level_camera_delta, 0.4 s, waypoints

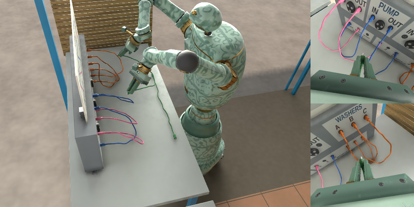R -169 921 1306, -63 77 9, 14 -1 99, 12. L -96 940 1012, -50 77 -39, -60 0 80, 12. Base. Camera 1157, 2 71 70, 100 -3 0

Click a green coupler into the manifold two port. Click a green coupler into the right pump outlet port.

R474490488500456500488 L432531581501543500488 B500500500
